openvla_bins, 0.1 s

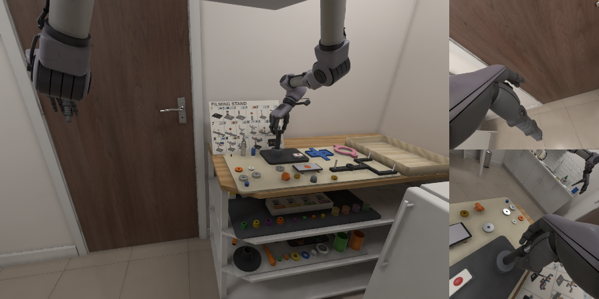R 273 -88 1044, -1 92 39, -86 19 -48, 28, tips 15 25 124, 22 69 126, 5 69 126, -11 40 66, -27 38 59. L -600 -131 818, -1 92 38, 44 35 -83, 96, tips 15 12 123, 26 -105 124, 5 -106 125, -16 -106 122, -40 -102 103. Base. Camera 471, 1 -92 -38

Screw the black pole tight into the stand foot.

128 128 128 128 128 128 74 128 128 128 128 128 128 128 128 128 128 128 128 128 128 128 128 128 128 128 128 128 255 128 128 128 128 128 128 128 128 128 128 128 128 128 128 128 128 128 128
